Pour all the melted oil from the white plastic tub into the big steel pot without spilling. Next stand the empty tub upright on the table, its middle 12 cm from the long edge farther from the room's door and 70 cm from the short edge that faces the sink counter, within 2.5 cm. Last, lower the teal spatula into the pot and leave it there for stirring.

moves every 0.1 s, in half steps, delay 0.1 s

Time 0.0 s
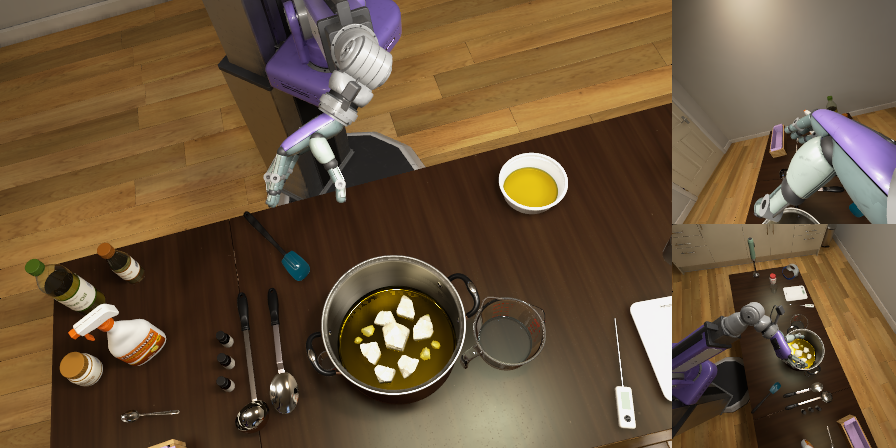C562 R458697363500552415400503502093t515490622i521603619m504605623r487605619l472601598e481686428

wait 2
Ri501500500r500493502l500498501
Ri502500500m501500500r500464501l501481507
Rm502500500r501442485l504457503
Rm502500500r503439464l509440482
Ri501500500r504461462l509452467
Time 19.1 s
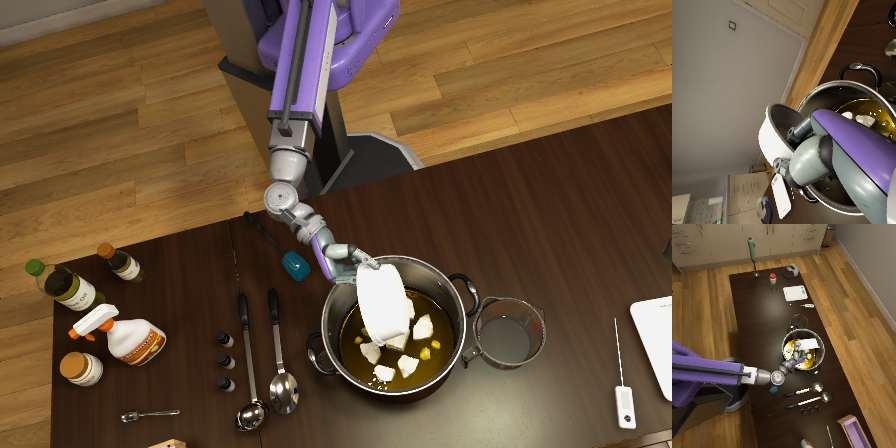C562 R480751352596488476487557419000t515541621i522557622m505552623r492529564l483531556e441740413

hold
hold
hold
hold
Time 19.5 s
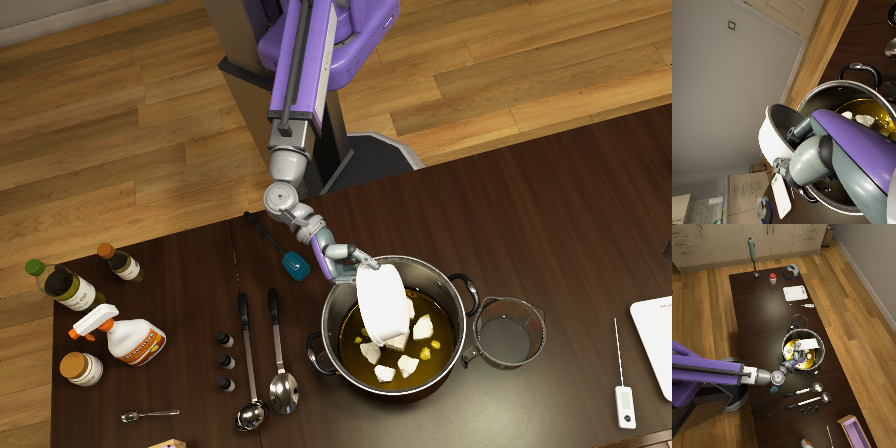C562 R480751352596488476487557419000t515541621i522557622m505552623r492529564l483531556e441740413

hold
R502500504
R504500505t497517492
hold
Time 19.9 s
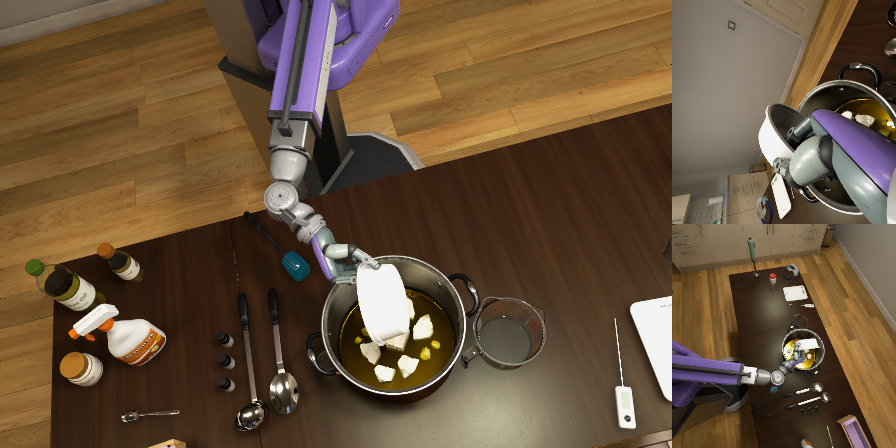C562 R480751353596488476487557419000t515541621i522557622m505552623r492529564l483531556e441740414

hold
R500498500
R502498501499500502500
R509500501499500509500
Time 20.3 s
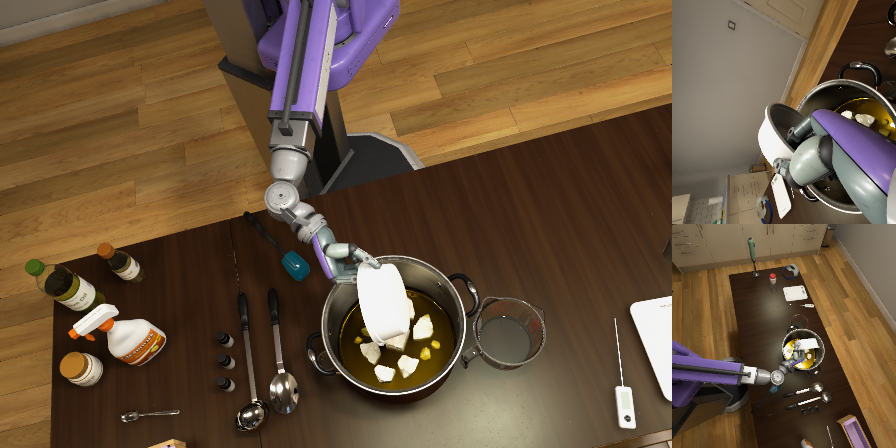C562 R480751353596488476487557419000t515541621i522557621m505552623r492529564l483531556e441740414

R518504502499500516500
R531508504497500529500
R544512506495500540500
R559514509493500553500
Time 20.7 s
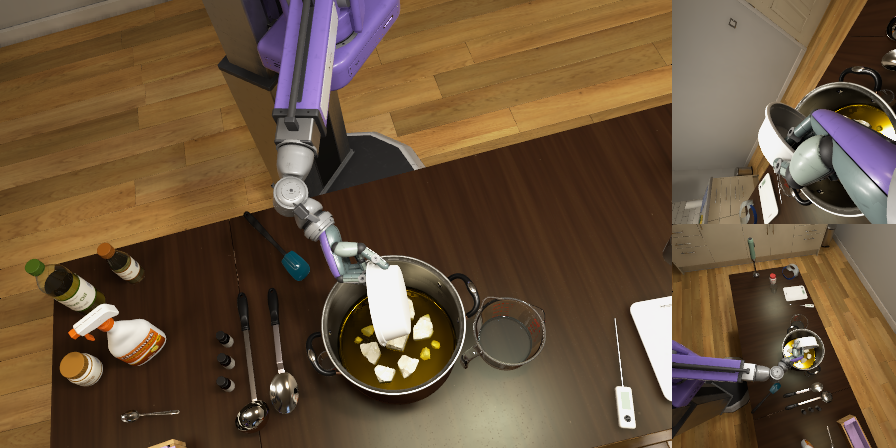C562 R486753353597507476476551417000t515541621i522557621m505552623r492529564l483531556e448736415

R566516509493500560500
R564514510493500563500
R558512508491500562500
R553512507493500560500
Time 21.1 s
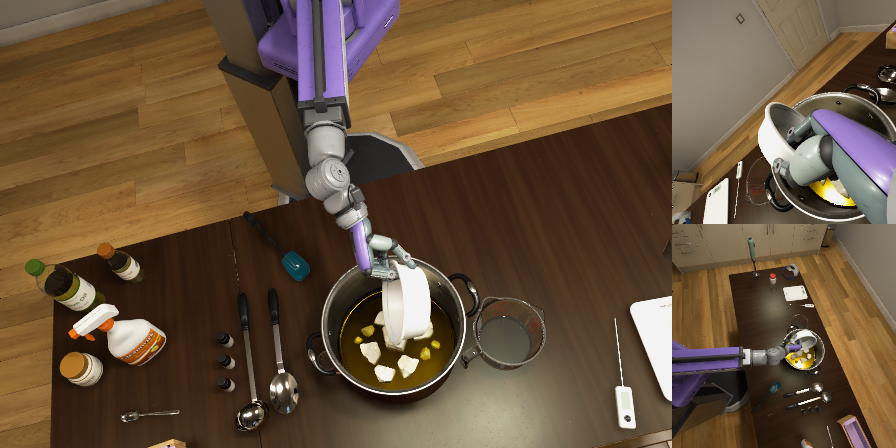C562 R499758355585547475458531415000t515541621i522557621m505552623r492529564l483531556e466727418

R546514507493500560500
R540514505493500560500
R534514504493500560500
R528514505491500562500
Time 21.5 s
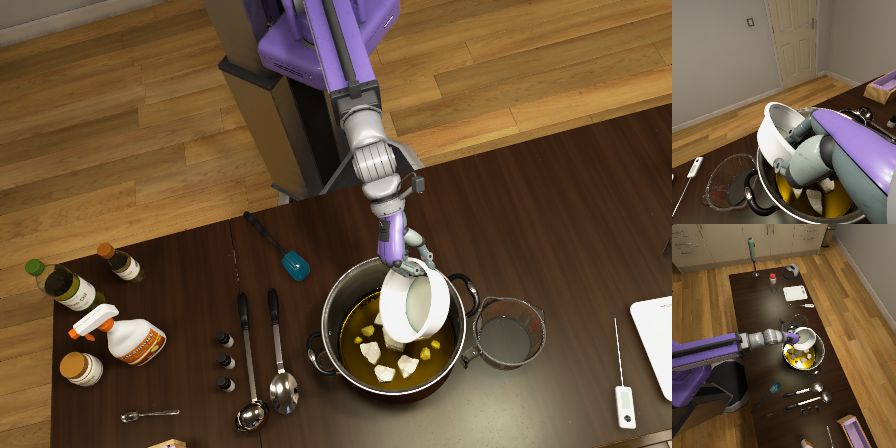C562 R507762356558577472450506414000t514541621i522557621m505552623r492529564l483531556e483724420

R523514506490502564500
R523512509493502560500
R530506513496502555500
R544498528498506545500
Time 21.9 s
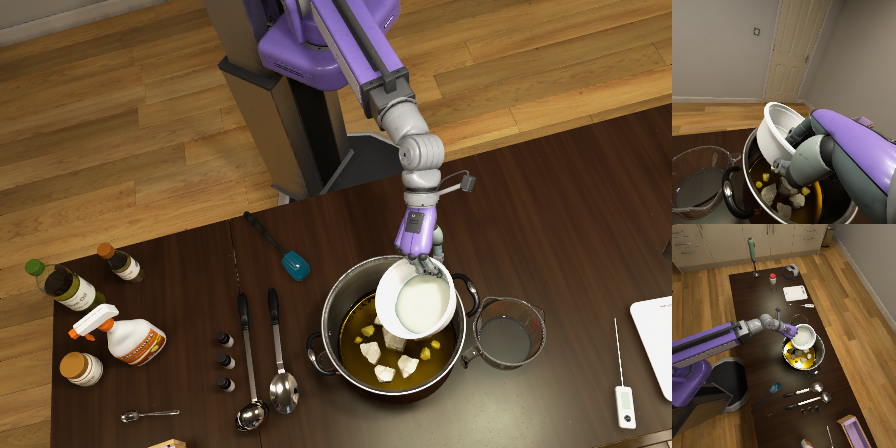C562 R511765357520592467452480415000t514541621i522557621m505552623r492529564l483531556e501725422

R561490542500508532500
R577484560504510519500
R590486574507510512500
R592494585506512509500
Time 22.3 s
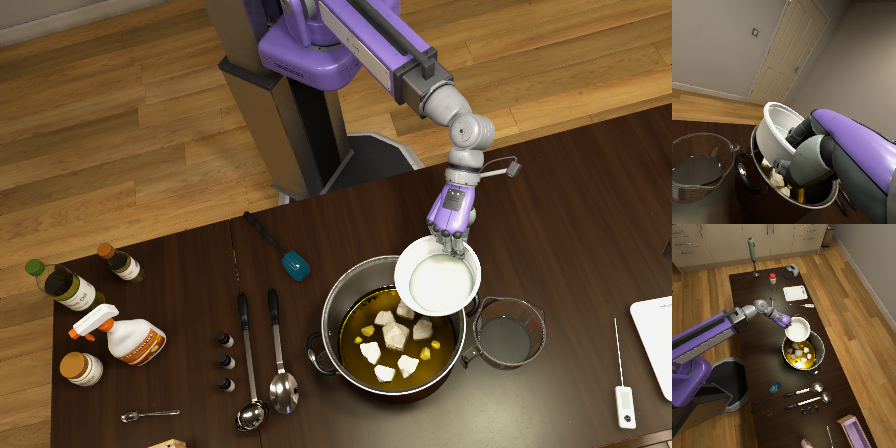C562 R527762369502595468450473418000t514541621i522557621m505552623r492529564l483531556e521723430

R588506592507512507500
R581522597508512506500
R574536597508510506500
R566550598508510506500
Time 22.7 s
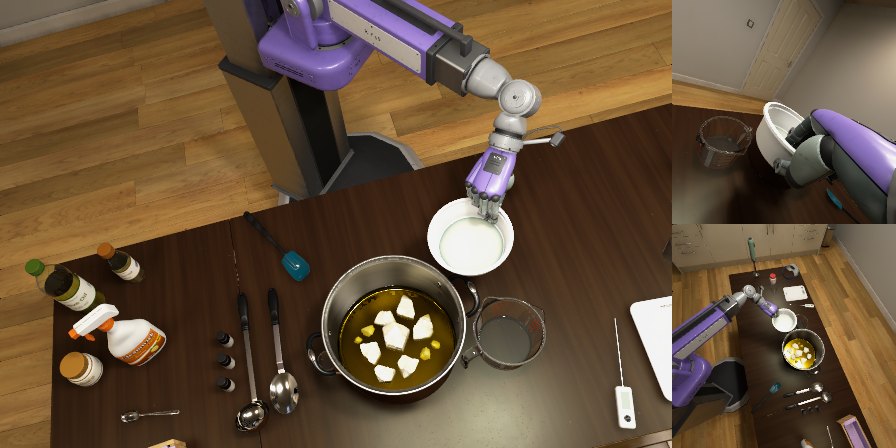C562 R544766389495595471445473421000t514541621i522557621m505552624r492529564l483531556e540725444

R556562599508510506500
R547570598508510503500
R540578598508510503500
R530584598507508505500
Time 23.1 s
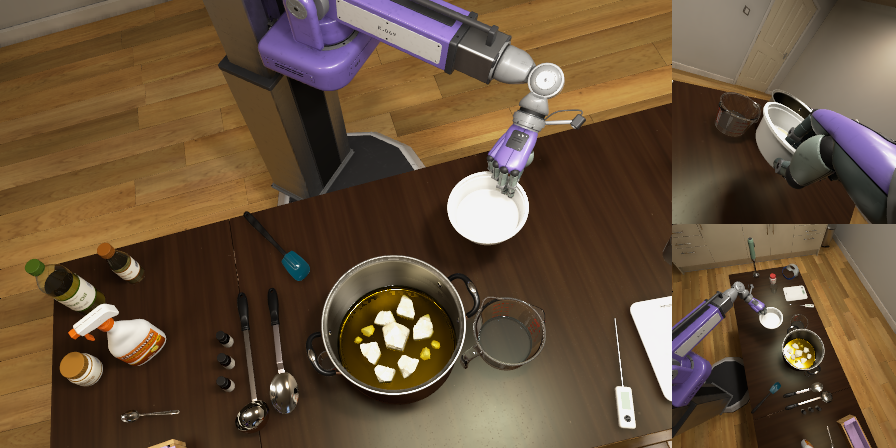C562 R555780409490596474440473425000t514541621i522557621m505552624r492529564l483531556e552736458

R522586595508508506500t497517492m500488494
R515588595509508504500
R509590596508508503500
R503590592508508503500m502486492
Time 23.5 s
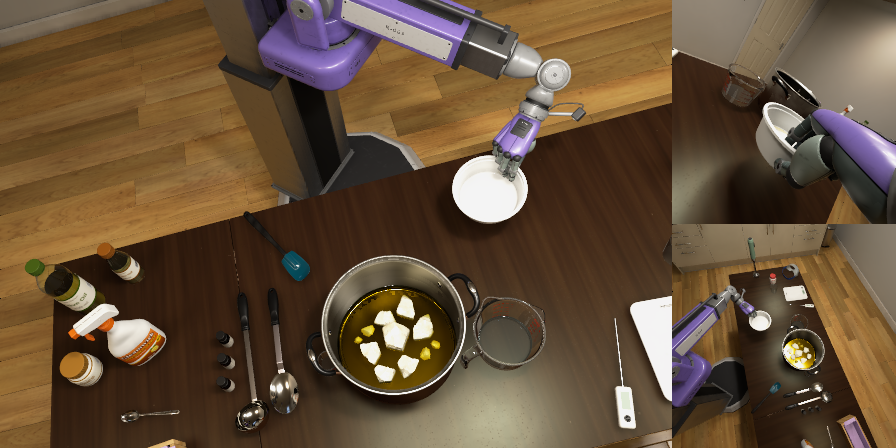C562 R559798429486596477437473427000t513541621i522557621m502552623r492529564l483531556e558751473

R496588584508508503500
R493578568508506503500
R492570550506504502500m498491495
R494560530m497492496
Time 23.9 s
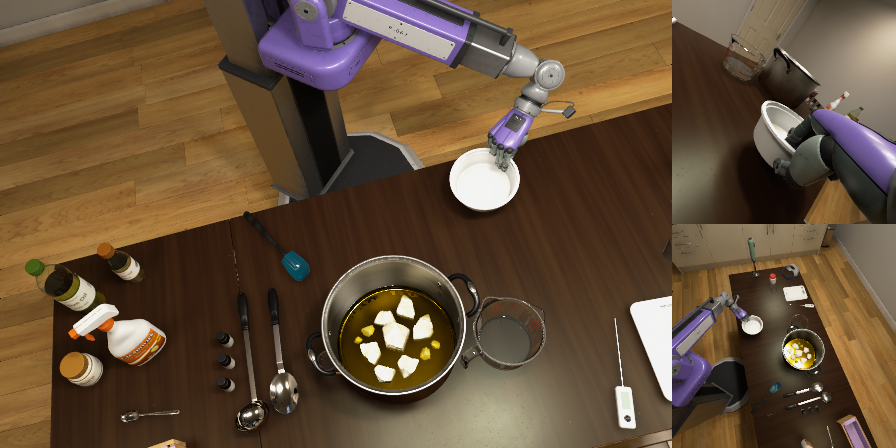C562 R558815444483597480434474429000t514541621i522555621m509552623r492529564l483531556e560764483

R495550514
R498538506502502501500t498518492m498489495
R498530503502502501500
R498522499t499517492i500495499m498487494
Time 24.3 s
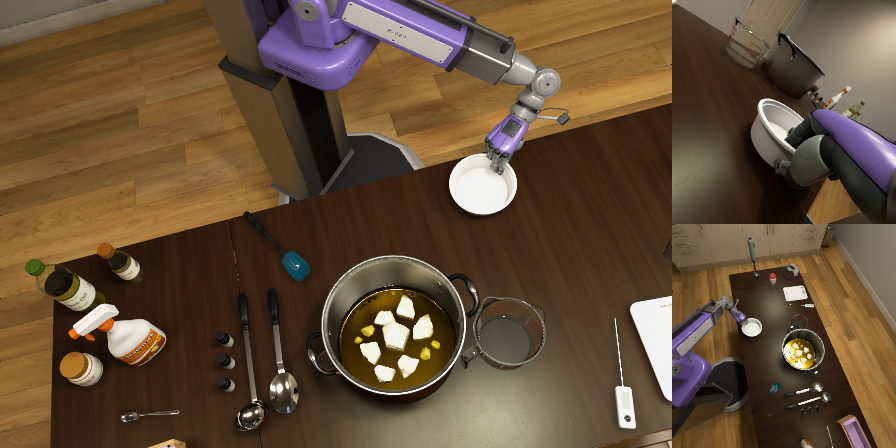C562 R558824446482597481434474430000t513541621i522555621m509554624r492529564l483531556e561772484

R497514498
R498506499
hold
Rt500518492
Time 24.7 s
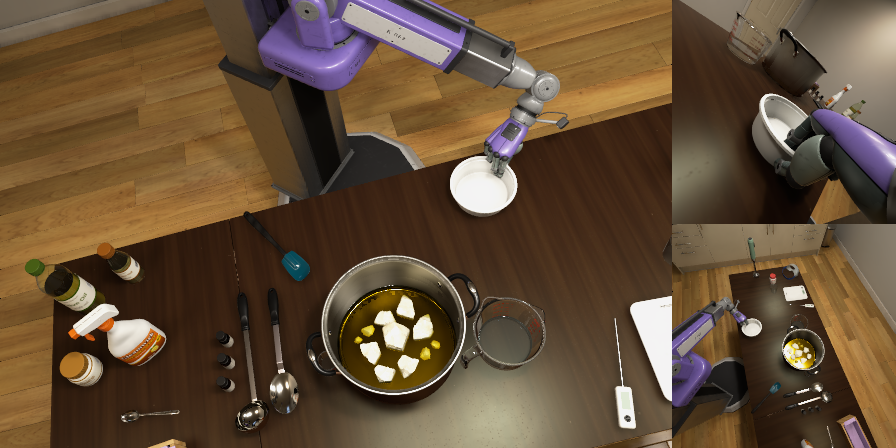C562 R558826446482597481434474430000t513541621i523555621m509554624r492529564l483531556e561773484

hold
hold
Rt501518491m496487493
R497498498
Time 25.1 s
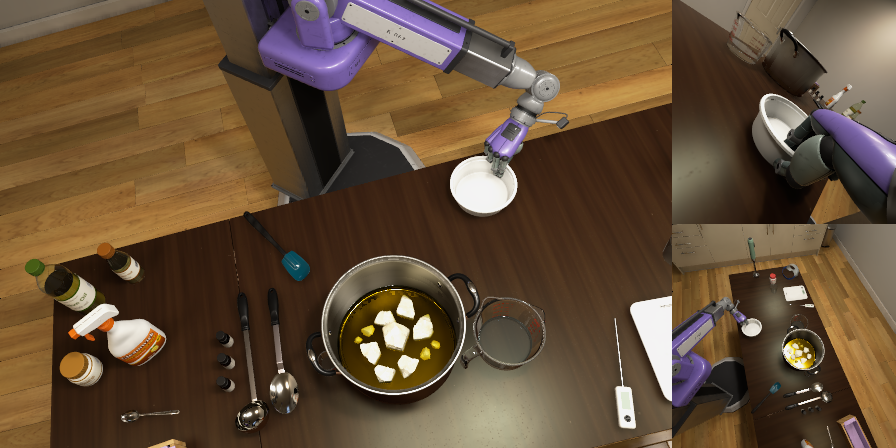C562 R558826446483597481434474430000t514541621i523555621m509553624r492529564l483531556e561773484

hold
R496500499
hold
hold
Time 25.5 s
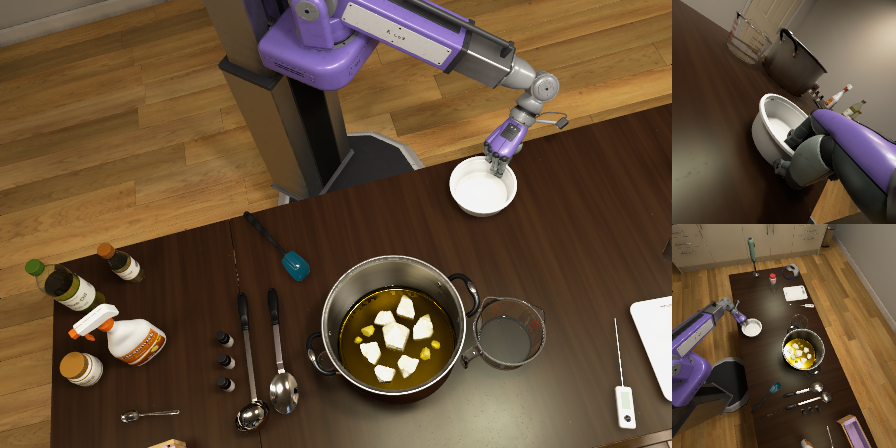C562 R558826446483597481434474430000t514541621i523554621m509553624r492529564l483531556e560773484

Rt502519492i499497499m496486493
hold
hold
hold
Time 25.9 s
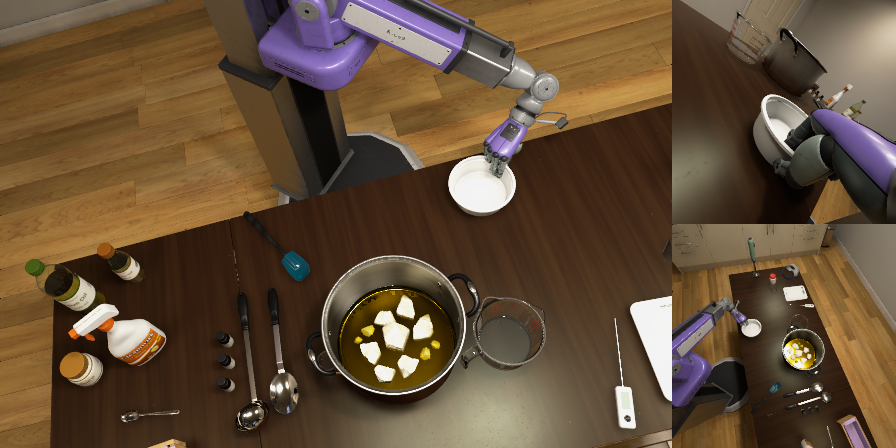C562 R558826446483597481434474430000t514541622i522555621m508553624r492529564l483531556e560773484

hold
hold
Rt503519491m497486492
hold
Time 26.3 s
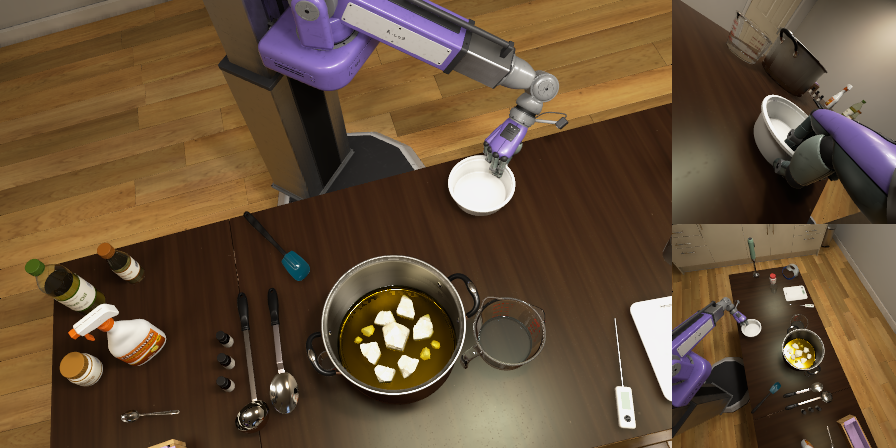C562 R558826446483597481434474430000t515541622i522555621m508553624r492529564l483531556e560773484

hold
hold
Rt501513494i500498499m497490495r500500499
Rt500503499i500499500m499498499r500500499
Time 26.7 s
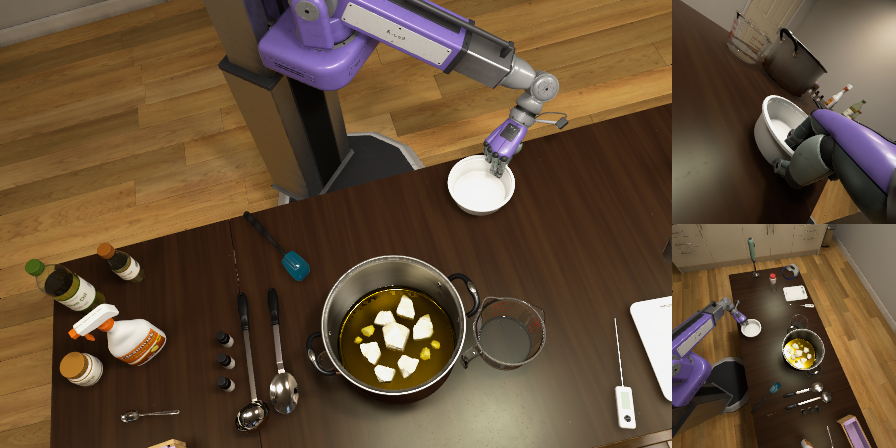C562 R558826446483597481434474430000t515540622i522555621m509553624r492529564l483531556e560773484

Rt500499500i500501500m500501500r499500500
Rr499500500
Rt500499500m500501500r500500499
Ri500501500r500500499
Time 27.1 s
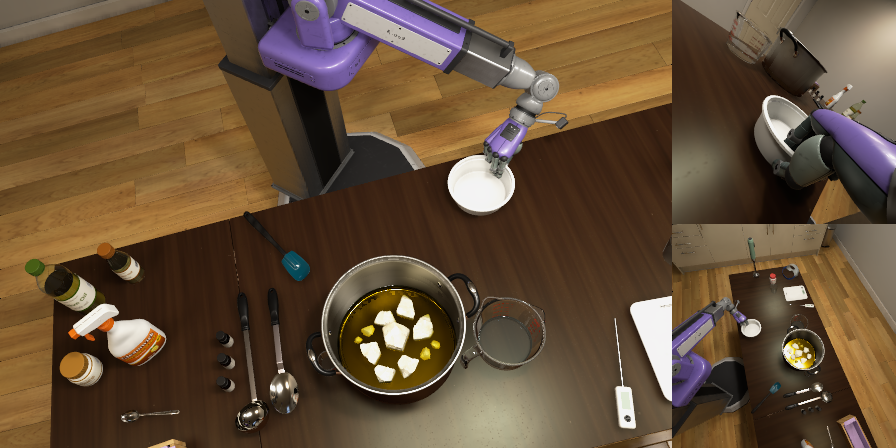C562 R558826446483597481434474430002t515538622i522556621m509555624r492529564l483531556e560773484

Rt500497500i500504501m501504500
Rt500492500i500510502m500509499r500500503l500500504
Rt500490500i501512501m500513499r500501509l500500506
Rt500489500i501511501m499512499l500500507
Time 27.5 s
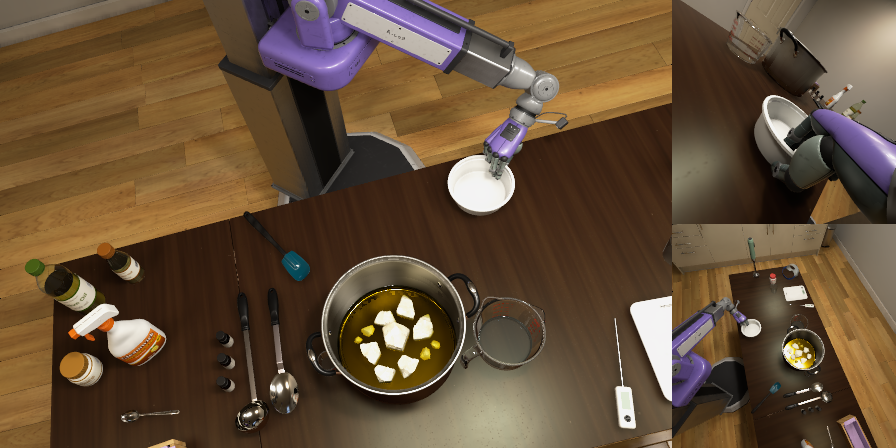C562 R558826446483597481434474430018t515532622i523565623m509563623r492529568l483531559e560773484

Rt500492500i501509500m499508500l500501509
Ri500504500m498504500r499502506l500501508
Ri500501499r499501503
Ri500498499r500501503
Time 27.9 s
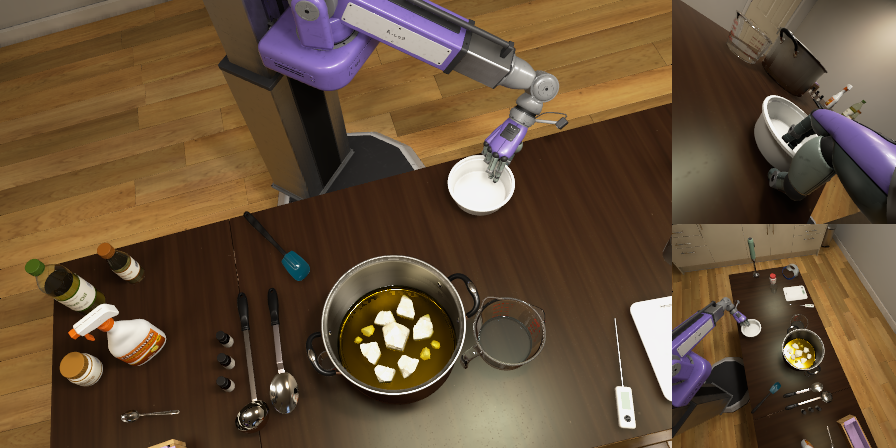C562 R558826446483597481434474430033t515524622i523572624m507571623r491531577l482532568e560773484

Rm499500500l500501502
hold
hold
Rl500500501
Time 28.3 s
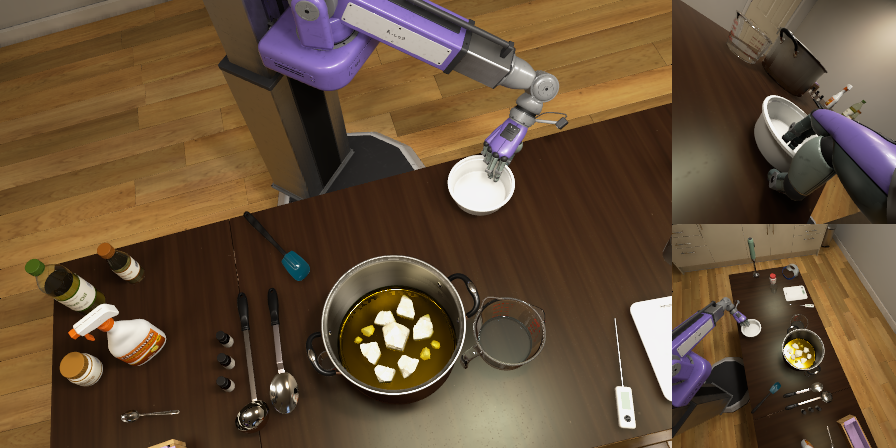C562 R558826446483597481434474430032t515524622i523571623m506571623r492531578l482532570e560773484

hold
hold
R498492499
R498484499
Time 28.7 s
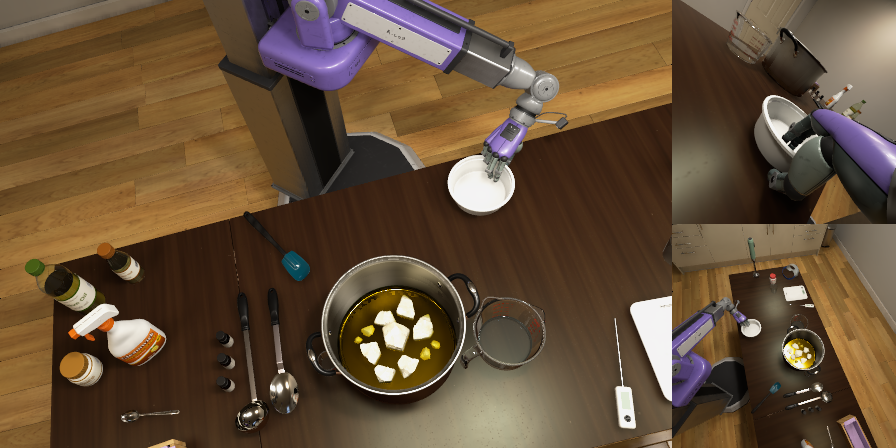C562 R558825446483597481434475430032t515524622i523571623m506571623r492531578l482532570e560773484

R498472499
R499460497
R500442490499500497500
R502430479501500496500t500499500i500502500m500501500
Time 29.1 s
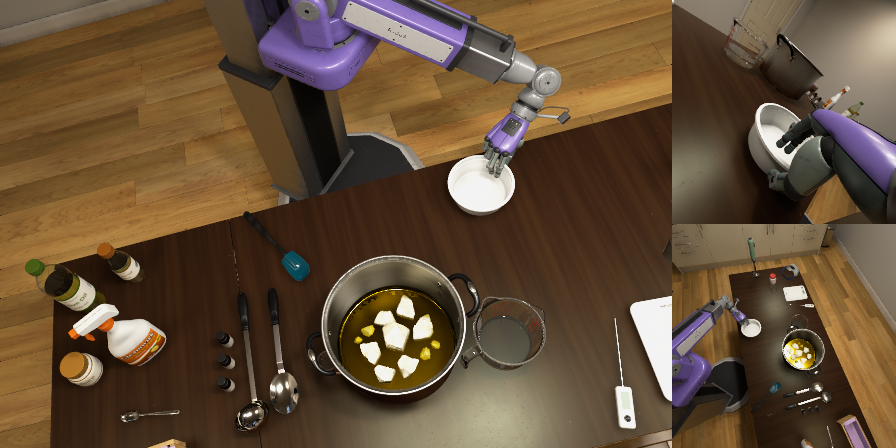C562 R558817445483597481434475430032t515524622i523571623m506571623r492531578l482532570e560766483

R503420463500500493500t500495500i500505500m500505500
R505412447500502490500t500492500i500508500m500508500
R503408432497502486500t500489500i500510500m500510500
R501406421496502485500t500492500
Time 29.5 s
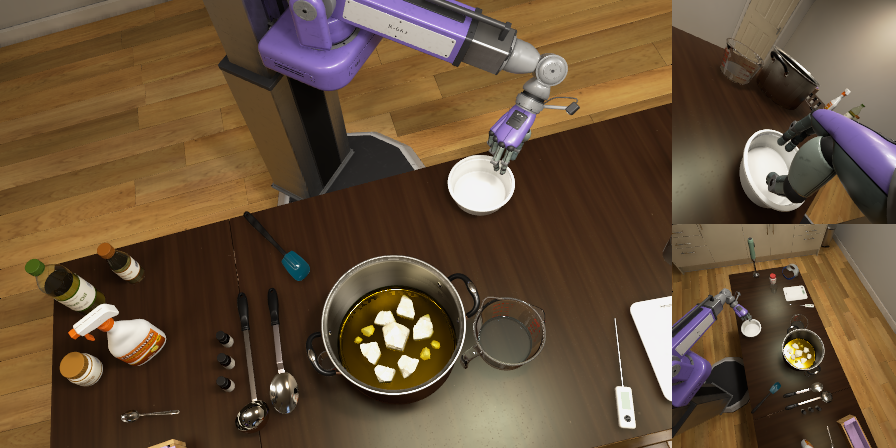C562 R559799435490598482431480430047t515517622i524579623m506579623r492531578l482532570e558750475

R495404412495502482500
R487406409494502484500
R477406409493502485500
R470408409490502486500
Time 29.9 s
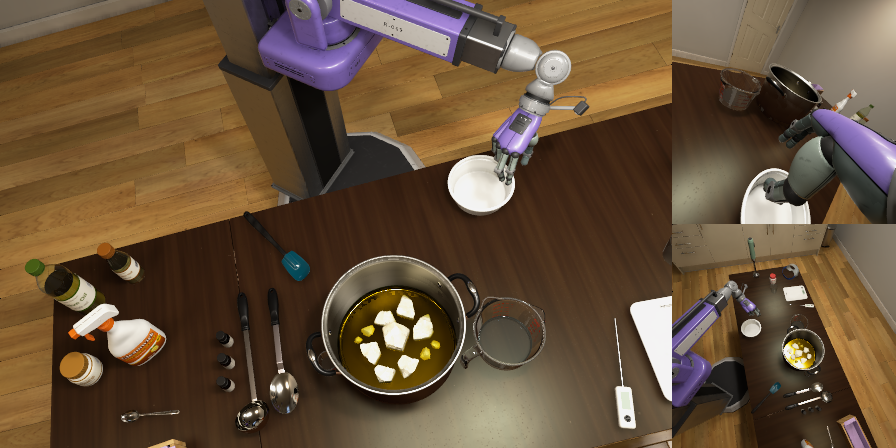C562 R558779416501598479428486432056t515512622i524583623m506582623r492531578l482532570e553732461

R462408411490502486500
R452412414491502489500
R443418417491502492500
R433424418489502495500
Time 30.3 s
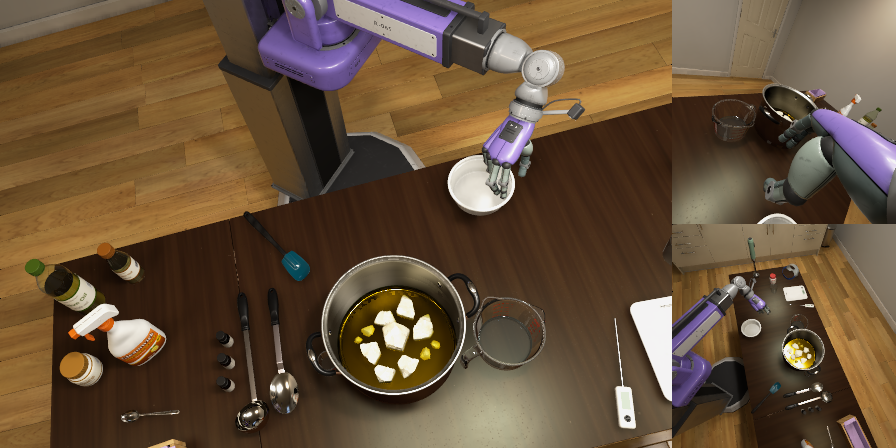C562 R548760398509596474426489433056t515512622i524583623m506582623r492531578l482532570e542717448

R424432419488502497500
R415438422489502498500
R406448426492504502500
R399460431493504503500
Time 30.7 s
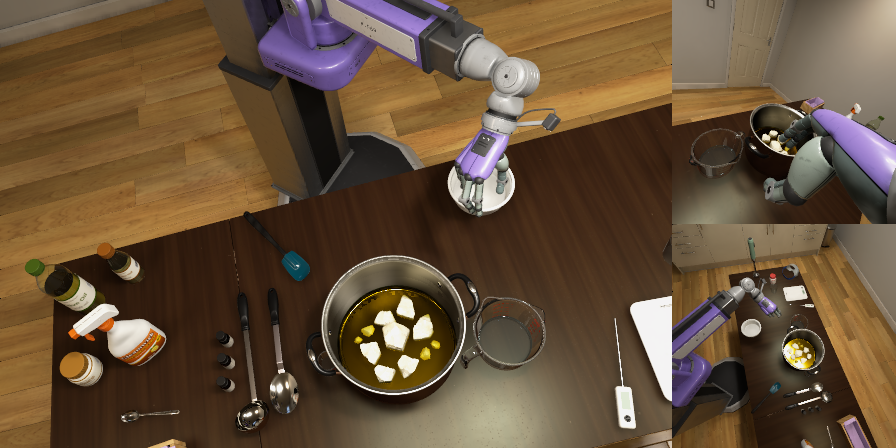C562 R531747381510594468425486435056t515512622i524583623m506582623r492531578l482532570e528708436

R393476437495504507500
R386490444497504508500
R381506450499504512500
R381520457503504514500
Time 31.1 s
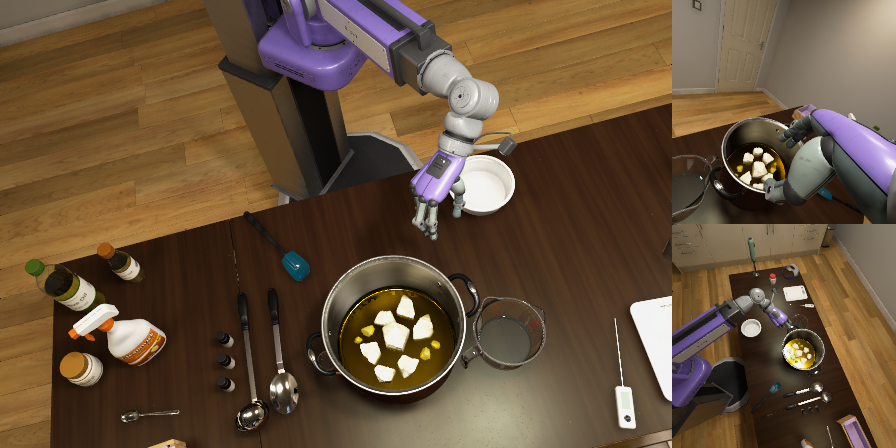C562 R507745369504594467424482437056t515512622i524583623m506582623r492531578l482532570e511707427

R383534466505504513500
R383546473508504513500
R385558484511504515500
R389566492514504515500
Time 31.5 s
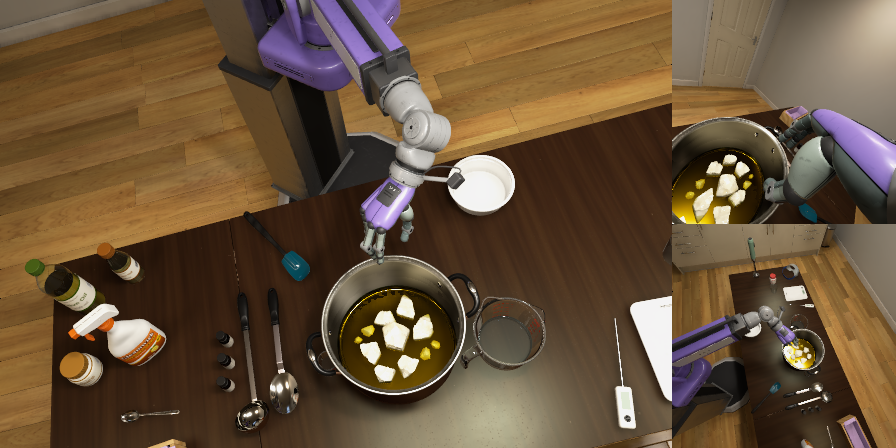C562 R483754363495596473425479438056t515512622i524583623m506582623r492531578l482532570e495714420

R391574500515504513500
R395578508515504513500
R399584516518504512500
R402586523519504511500
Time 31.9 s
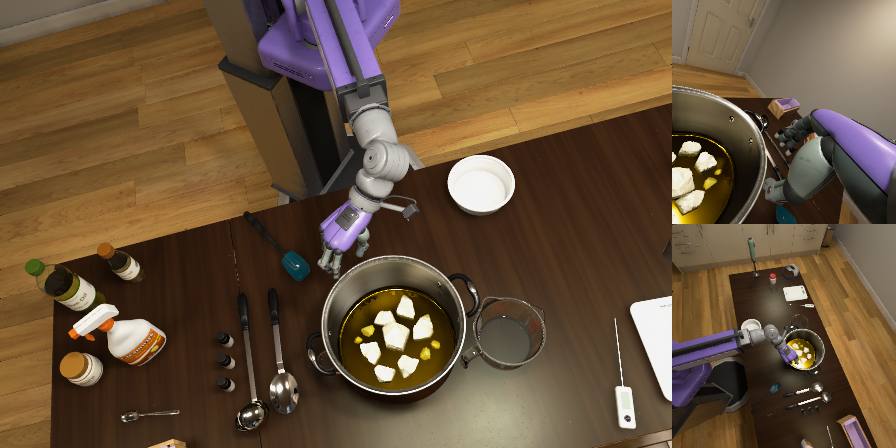C562 R460770365486598485425480437056t515512622i524583623m506582623r492531578l482532570e480726417

R406588530520502509500
R410588536520502509500
R413590542522502507500
R418586548523502506500
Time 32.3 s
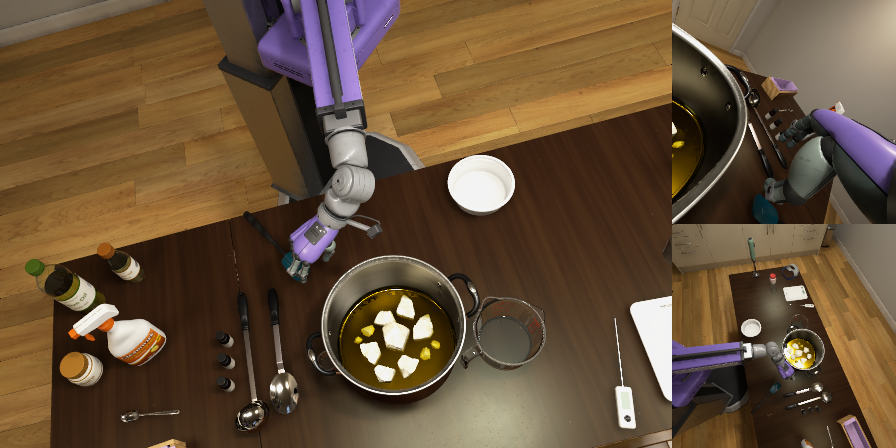C562 R441789372480598499425485435056t515512622i524583623m506582623r492531578l482532570e467739418

R423584552521502505500
R431578552519502504500
R441566547517502504500
R456552540515502503500
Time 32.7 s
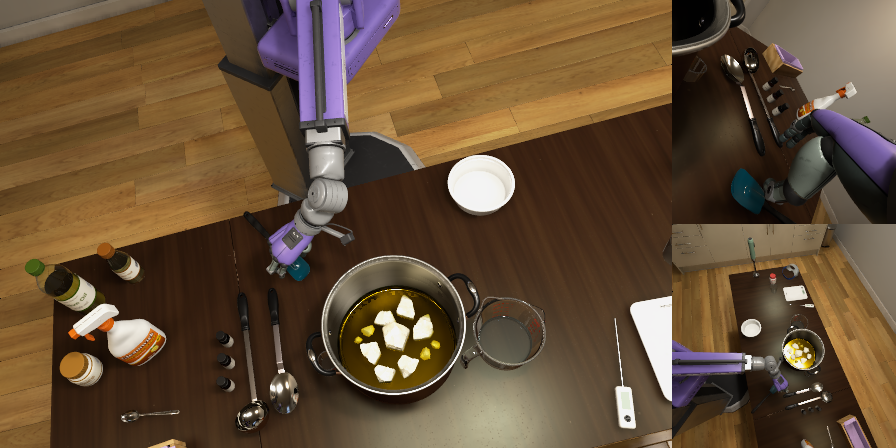C562 R426805383478597513425492434056t515512622i524583623m506582623r492531578l482532570e456751422

R469538527511500502500
R480524518506500502500
R490510510
R498502503
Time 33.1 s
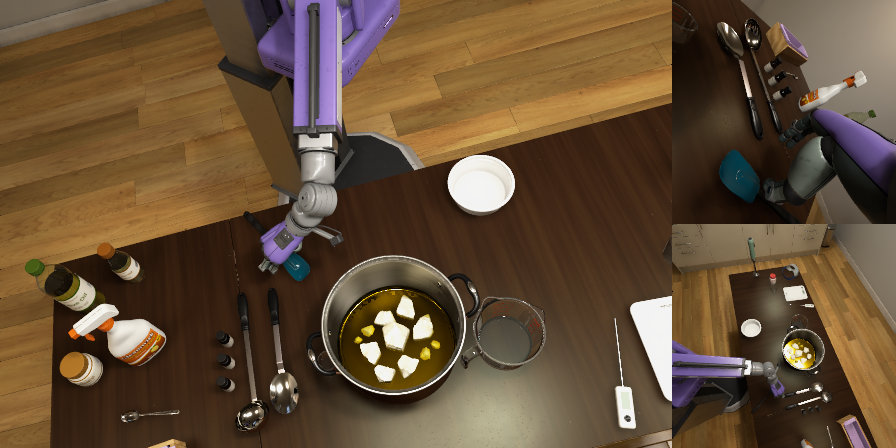C562 R421811388477596518425495434056t515512622i524583623m506582623r492531578l482532570e452755423

hold
hold
hold
hold
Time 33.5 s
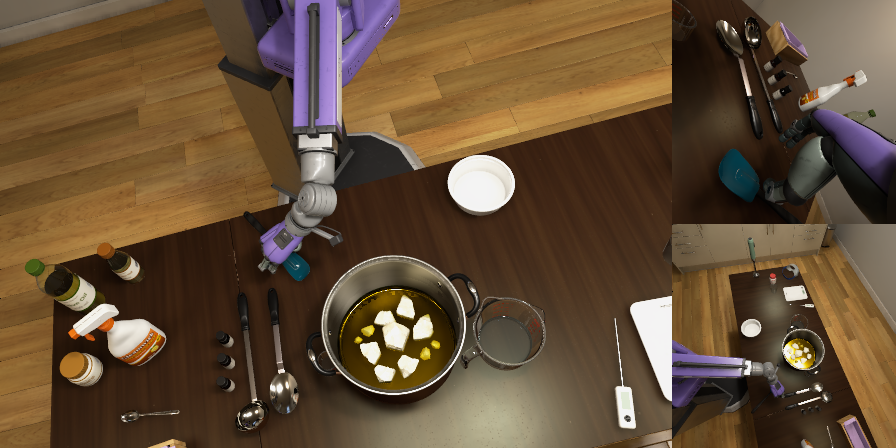C562 R421811388477596518425495434056t515512622i524583623m506582623r492531578l482532570e452755423

R502500501
hold
hold
R502498501
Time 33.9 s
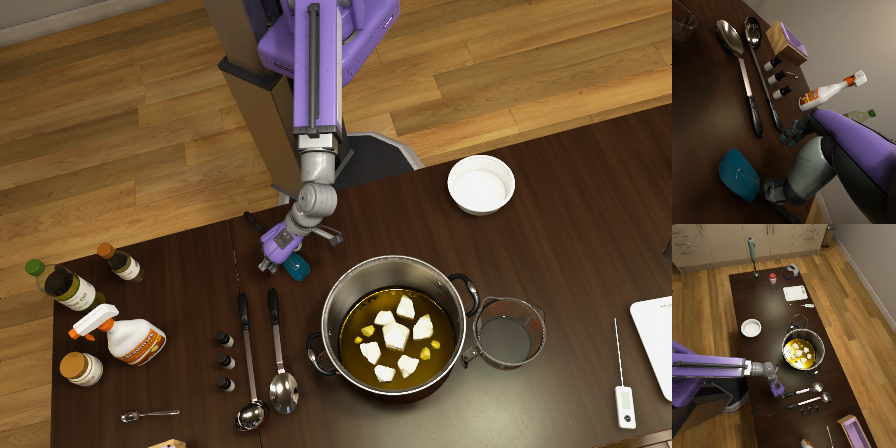C562 R421811388477596518425495434056t515512622i524583623m506582623r492531578l482532570e452755423

hold
hold
R501506506
R500516510
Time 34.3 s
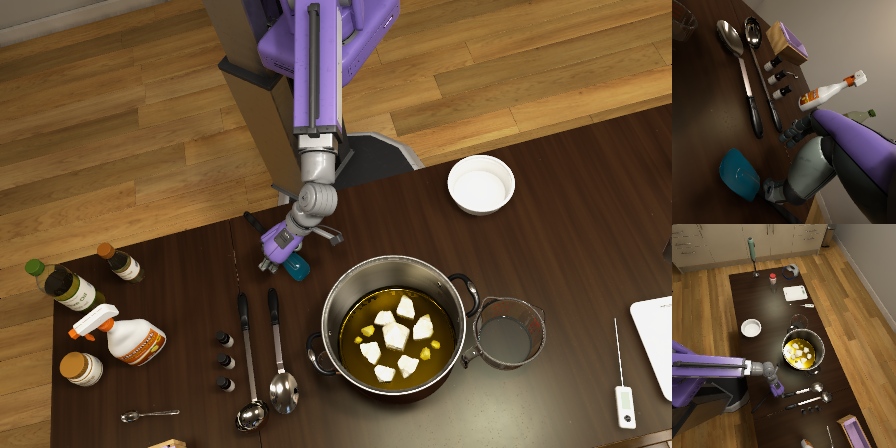C562 R421812388477596518425495434056t515512622i524583623m506582623r492531578l482532570e453756424

R503528517
R503536521500502500500
R503544524
R503546524
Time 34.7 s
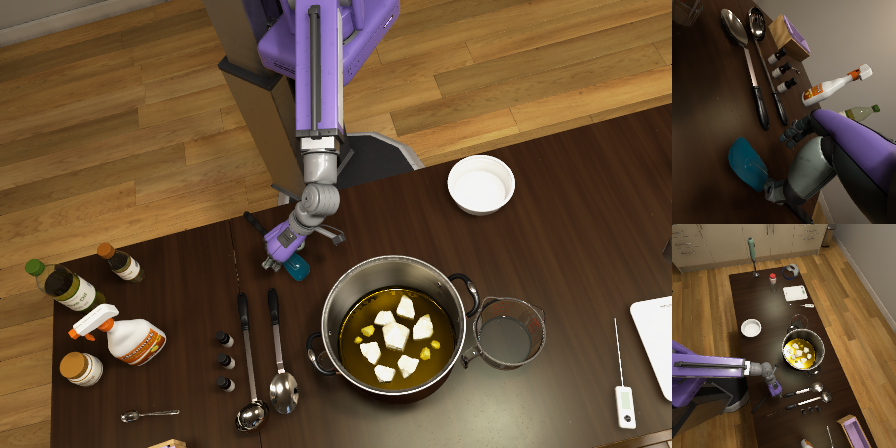C562 R421819393477596519424495435056t515512622i524583623m506582623r492531578l482532570e453762427

R504542519
R501536513
R501530506
R502524501
